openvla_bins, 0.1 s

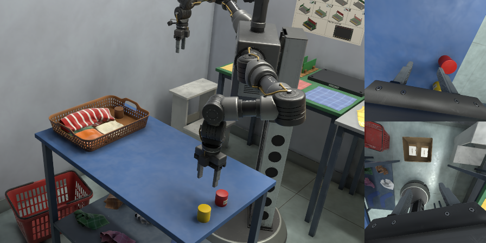R -11 -419 2372, -7 88 47, 39 -41 83, 68. L 92 208 1491, -7 88 47, 72 37 -58, 62. Base. Camera 947, 7 -88 -47

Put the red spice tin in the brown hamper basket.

128 128 128 128 128 128 157 140 132 121 128 128 128 144 128 128 128
